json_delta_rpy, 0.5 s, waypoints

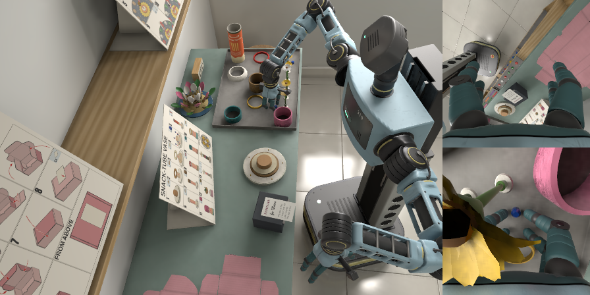R 305 -397 21, 0 0 -100, 60 80 0, 23, tips 19 -20 131, 19 19 131, -19 20 131, -19 -20 131. L 369 428 297, 0 0 -100, 96 28 0, 112, tips 19 66 131, 19 -66 131, -19 -66 131, -19 66 131. Base. Camera 579 726 1362, 0 -58 -81, -97 19 -14

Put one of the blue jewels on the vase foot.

{"right": {"position": {"x": -0.1, "y": 0.0, "z": -2.1}, "rotation": {"roll": 0.0, "pitch": -0.2, "yaw": 0.5}, "grip": 0.11, "thumb": {"thumb_x": 0.0, "thumb_y": 5.0, "thumb_z": 0.0}, "index": {"index_x": 0.0, "index_y": -5.0, "index_z": 0.0}, "middle": {"middle_x": 0.0, "middle_y": -5.0, "middle_z": 0.0}, "ring": {"ring_x": 0.0, "ring_y": 5.0, "ring_z": 0.0}}, "left": {"position": {"x": 0.0, "y": 0.5, "z": -0.2}, "rotation": {"roll": 0.0, "pitch": -0.3, "yaw": -0.3}}, "base": {"forward": -0.1, "left": 0.1, "turn_left": 0.0}}
